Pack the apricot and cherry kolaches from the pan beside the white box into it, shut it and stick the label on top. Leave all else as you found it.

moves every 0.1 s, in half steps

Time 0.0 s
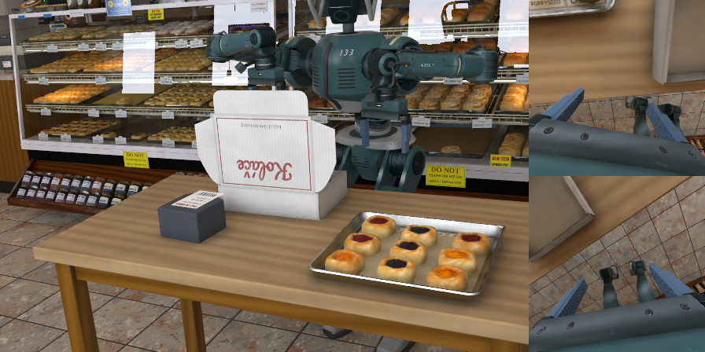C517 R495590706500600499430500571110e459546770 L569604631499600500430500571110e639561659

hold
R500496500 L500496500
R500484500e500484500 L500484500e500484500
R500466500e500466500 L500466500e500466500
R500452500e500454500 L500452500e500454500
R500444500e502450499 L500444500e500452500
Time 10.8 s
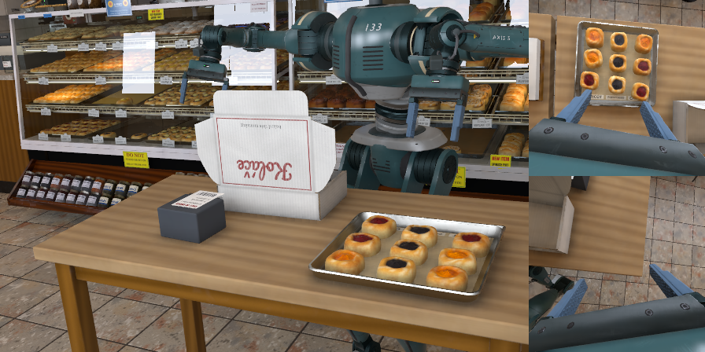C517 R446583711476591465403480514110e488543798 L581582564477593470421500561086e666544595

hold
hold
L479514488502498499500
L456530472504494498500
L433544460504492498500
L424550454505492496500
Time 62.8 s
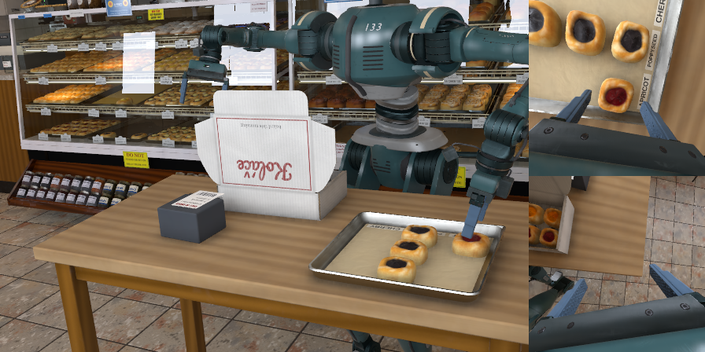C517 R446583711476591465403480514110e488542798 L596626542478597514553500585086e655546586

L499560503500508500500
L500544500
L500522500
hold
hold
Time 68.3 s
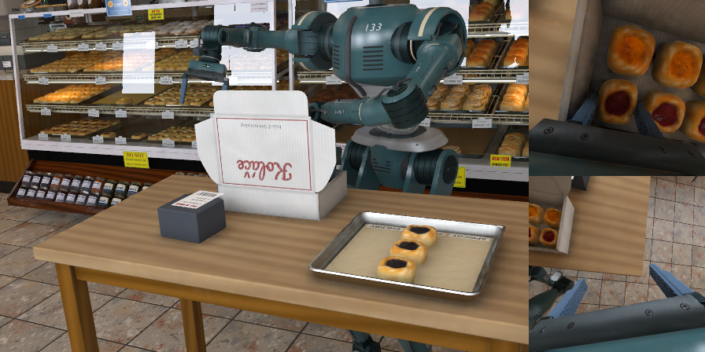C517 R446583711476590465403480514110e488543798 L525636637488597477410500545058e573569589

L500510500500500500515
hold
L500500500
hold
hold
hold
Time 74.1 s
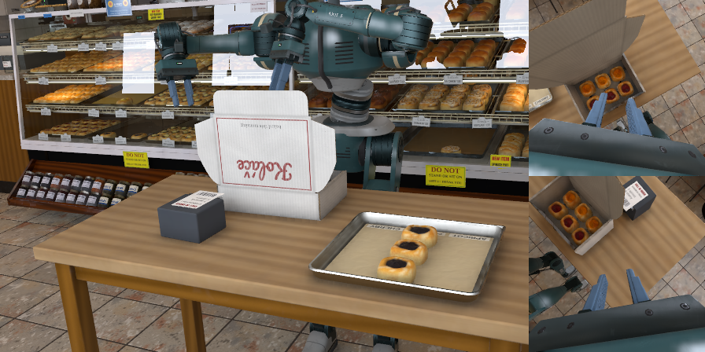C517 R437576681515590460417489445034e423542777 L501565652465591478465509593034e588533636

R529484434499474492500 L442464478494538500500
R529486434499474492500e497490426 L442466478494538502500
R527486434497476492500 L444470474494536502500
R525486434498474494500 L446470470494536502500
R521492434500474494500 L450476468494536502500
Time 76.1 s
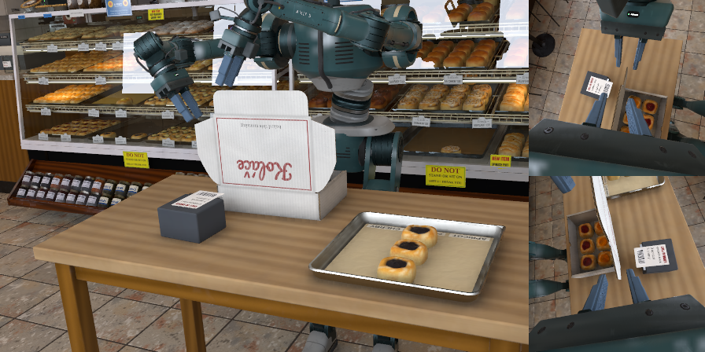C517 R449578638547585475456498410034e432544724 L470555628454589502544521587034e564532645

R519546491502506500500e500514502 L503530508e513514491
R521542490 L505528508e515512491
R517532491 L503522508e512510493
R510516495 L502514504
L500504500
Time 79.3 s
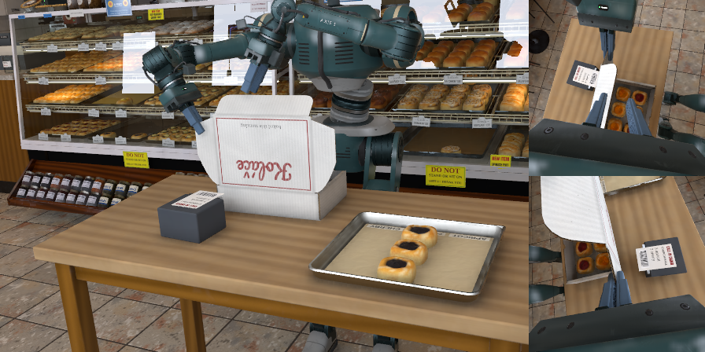C517 R452586636546585475454499411002e433547724 L488561635453588505544519588034e583539637

L593502451508502501500e587514486
L593502451508500501500e581512490
L593502451508500499500e580512496
L593502453508502499500e570510499
L593500451508502499500e568508501
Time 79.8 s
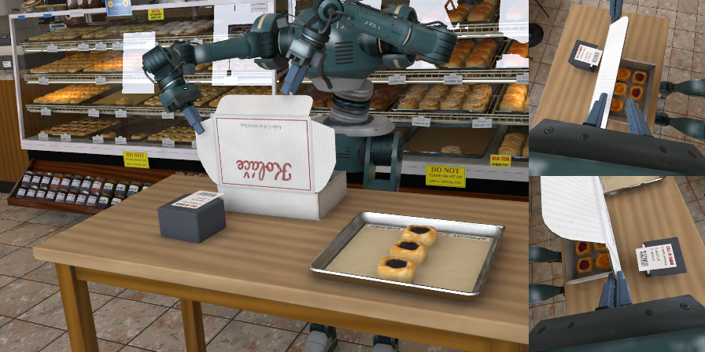C517 R452586636546585475454499411002e433547724 L512561622453587511545513589034e605543635

L593502451508502499500
L589506449508500499500
L576518440508500499500
L559532432510502499500
L535548423510502499500
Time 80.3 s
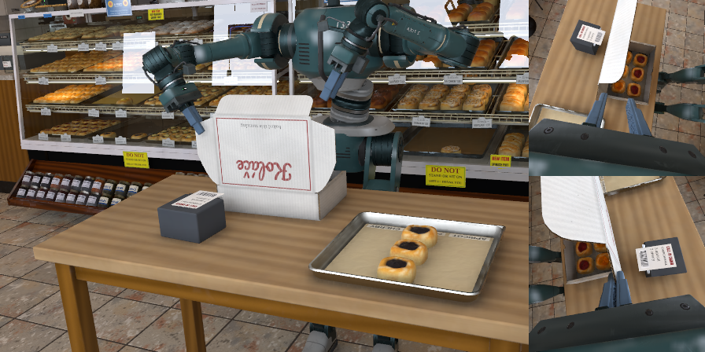C517 R452586636546585475454499411002e433547724 L533565607453586519546506589034e617546636

L515558425510502501500
L498558448
L490548471502500500500
R500500500 L491528489
L496512496
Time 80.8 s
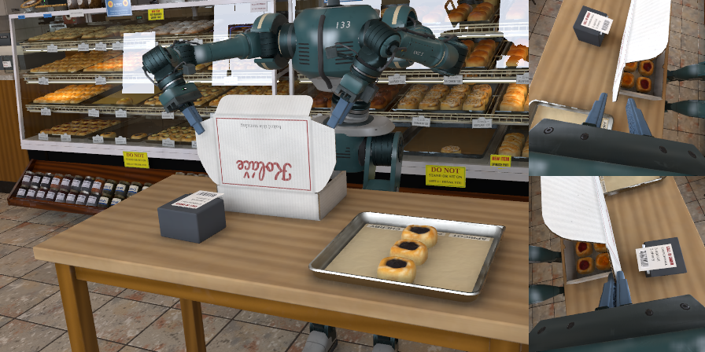C517 R452586636547585475454499411002e433547724 L534577595452585524546501589034e610550635

hold
hold
hold
hold
L490514505502496500500
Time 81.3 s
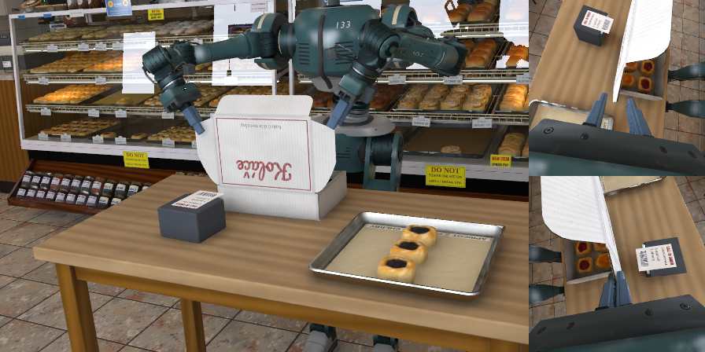C517 R452586636547585475454499411002e433547724 L533577595452585523546501589034e610550635

L483530511502492500500e506510502
L479538514
L483534509
L488520505
L494508502
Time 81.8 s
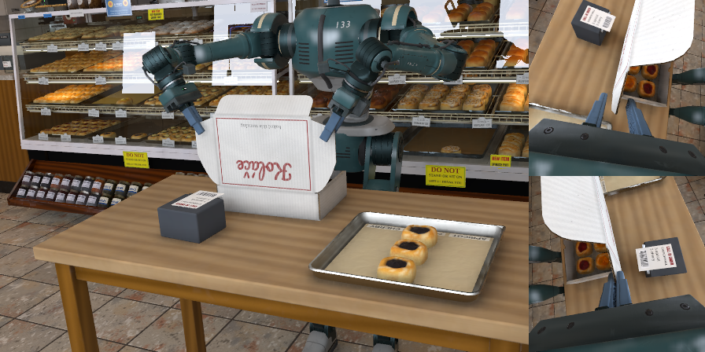C517 R452586636547585475454499411002e433547724 L529585597452585523543501590034e609553636

hold
L500500500500500500466
hold
hold
hold
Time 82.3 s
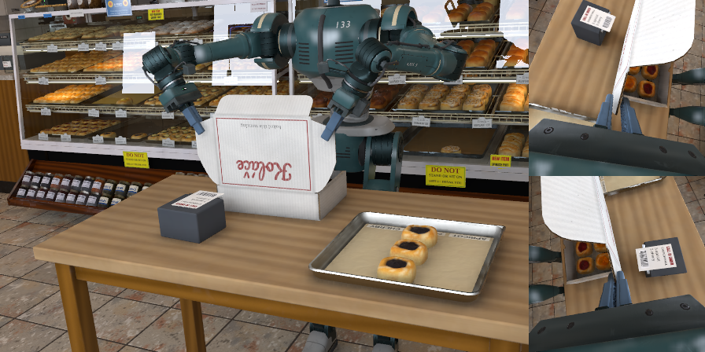C517 R452586636547585475454499411002e433547724 L529585597452585523543501590010e609553636

hold
hold
R500500500500502500500 L500500500500498500500
R502498502500512500500 L502500502500490500500
R502498504500524498500 L502500506500482500500
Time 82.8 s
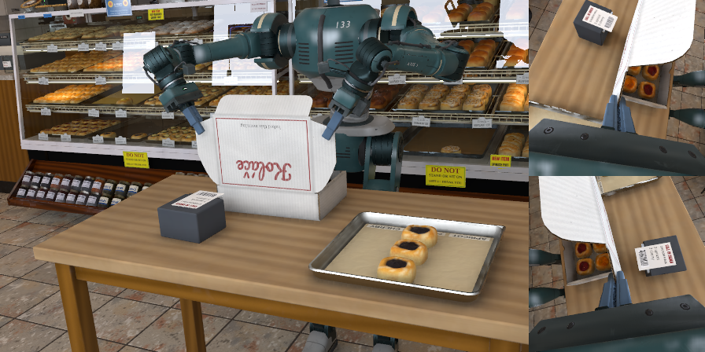C517 R453586636545585473449499414002e432547725 L529585598451585520539501592002e611553636

R505498508500532500500 L503500510500472500500
R507498510500536500500 L503500512502464500500
R509498511500538498500 L503500514502462500500
R511498509500540498500 L503500514502462500500
R511498507500540498500 L501498514502460500500
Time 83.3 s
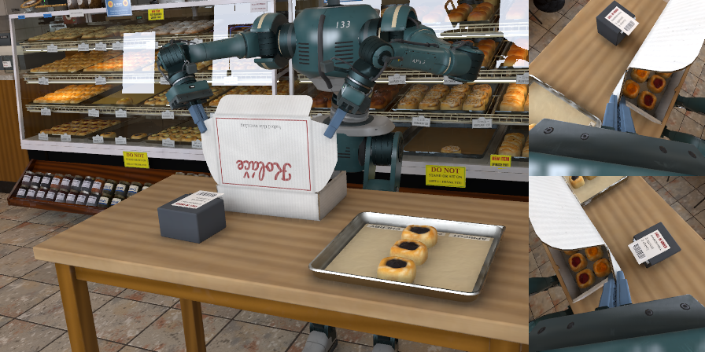C517 R455586639533585459424499435002e427547734 L530585601447584504508501600002e621555638

R511498507500538498500e490488525 L501498514502460500500
R511498507502538498500e491482521 L499500514502462500500
R513500507502538498500 L497500514502460500500e520488505
R513500507502538498500 L497500514502460500500e510488501
R514498505500538498500 L497498514500462500500
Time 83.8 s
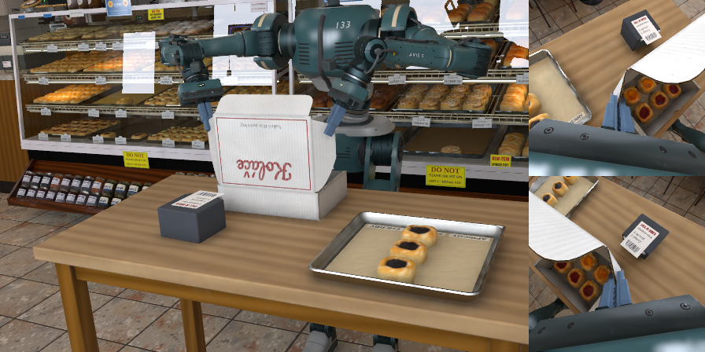C517 R457586640518585450406499465002e426543739 L530585604449584485472501596002e627553639

R514500503500538498500 L495500514502462500500
R514500503500538498500 L493500515502462500500
R516500501502538498500 L491498513502462500500
R516500501502538498500 L491498513502462500500
R516500501500536498500 L489498513502462500500
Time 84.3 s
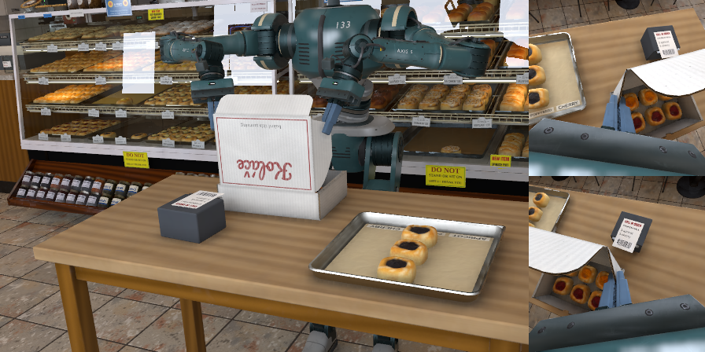C517 R460586641499584447400499500002e426541737 L529585607457585468441501581002e625553639

R518502501500536498500 L489500513500462502500
R518502501498536498500 L489500515498462502500
R520502501496536500500 L489500517498462504500
R520502503496536500500 L489500517496464504500
R522504504494536500500 L489502519494466506500e471502494
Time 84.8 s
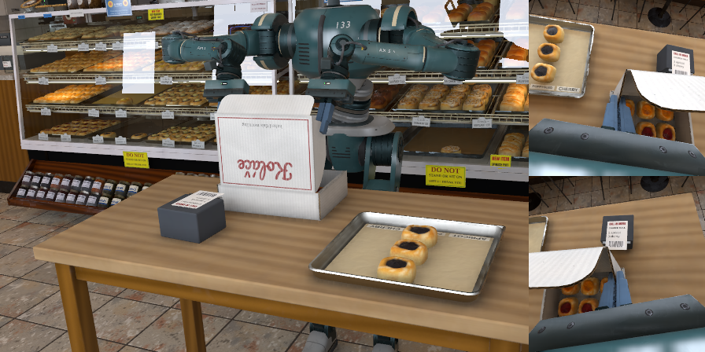C517 R464586642480582447406499534002e429540730 L527585611470583452416501555002e618553637

R525510512486532503500 L494506527489470509500e478502496
R526514522478524506500e507510487 L498510534481476513500
R526520530473514510500 L507516540475486516500
R525526534469506512500 L511520541471494518500
R525532536467500514500 L513526543467500518500
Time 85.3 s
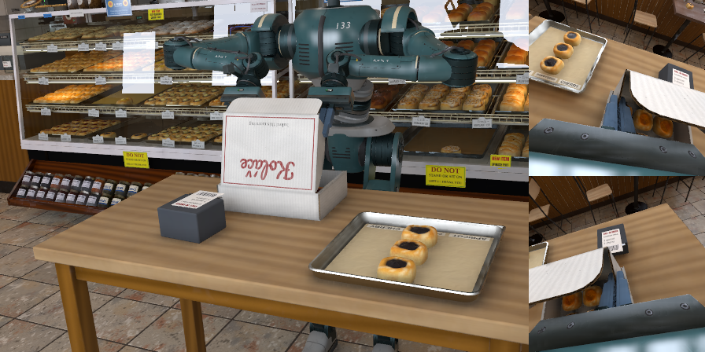C517 R470590649462565434413501550002e430544728 L529589619470565430408499539002e617558637

R523536536467498514500 L513528541467502516500
R521538535469496514500 L513532539467504516500
R520542533469496514500e508550499 L511534537467506516500
R520546531469496516500 L511540535467506516500
R518548529469498514500 L508540531467504516500
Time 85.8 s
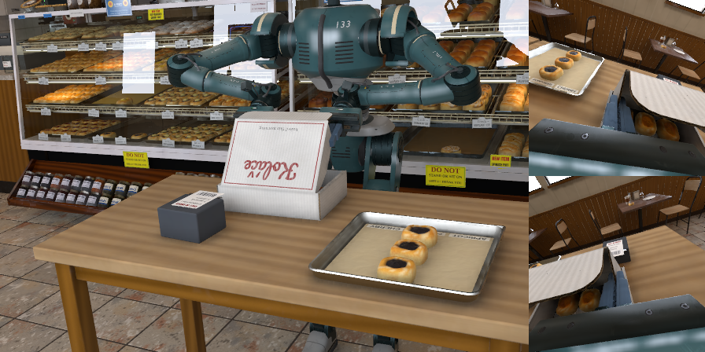C517 R474599657455534417413502549002e432557728 L534598628462534414408497540002e622570642

R516550525469498514500 L508544529467504514500
R516550521469496514500 L506544526467504514500e497544518
R513544515475496514500e519566511 L504538522473506512500e493534515
R511536509483498509500e513558519 L499528516480504507500
R506524506492498505500e507536518 L497516510488504503500
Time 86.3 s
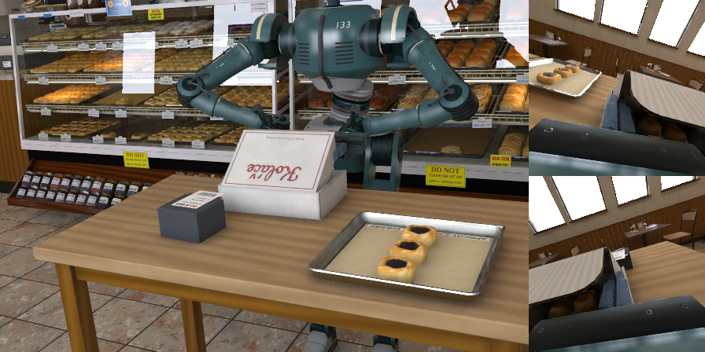C517 R476608662453506412412504548002e437574729 L536607633459507409409496541002e621581647

hold
hold
R504508500
L492500503500504498522
hold
hold
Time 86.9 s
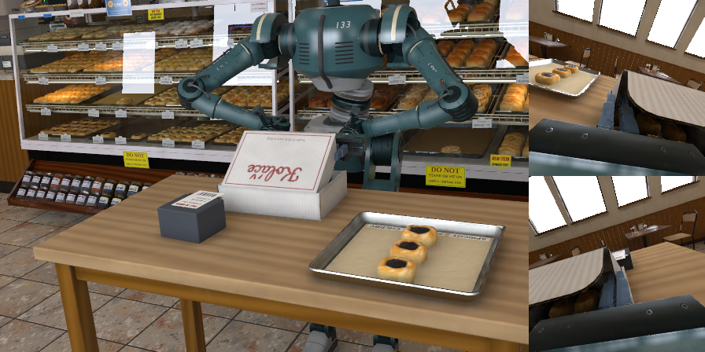C517 R476608662453505412412504547002e437575730 L535608633458507409409497542014e620581647

hold
R502508500504498500500
hold
L502502502
L509500515
L518500533
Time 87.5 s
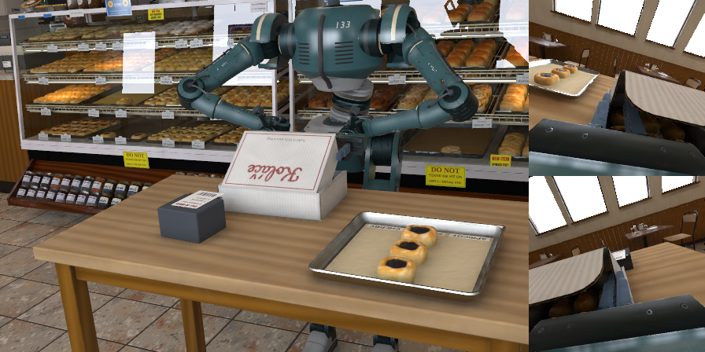C517 R477608662453505412412503547002e437575730 L536608635457507410410497543024e621582648

L528498548
L536498552
L542496529502504496500e545502519
L546494501501508490500e567476513
L554488472501512484500e585438506
